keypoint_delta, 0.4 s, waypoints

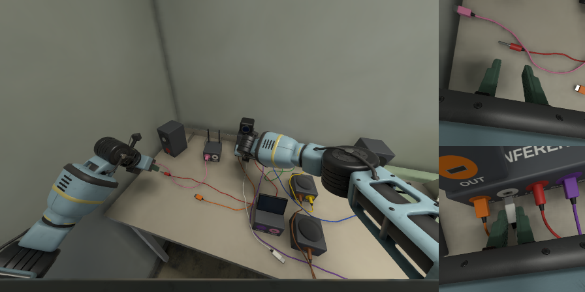R 147 545 559, 17 82 55, 96 0 -29, 14. L -289 477 421, 14 88 45, 96 -1 -29, 34. Base. Head 0 40. Camera 591, 0 64 76, 100 0 0

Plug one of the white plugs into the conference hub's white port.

R505499512513500495486500503 L500500500
